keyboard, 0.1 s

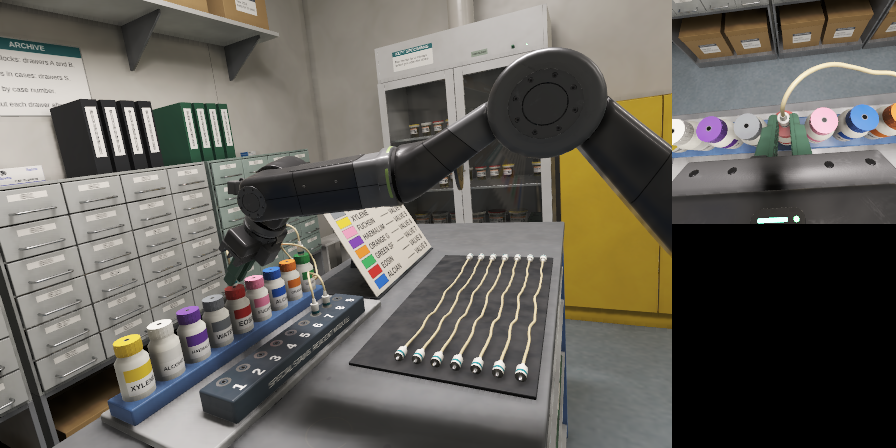R -216 208 708, -58 73 36, 52 0 85, 13. Base. Camera 356, -2 19 98, 99 13 0

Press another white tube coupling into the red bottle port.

> f2 x13
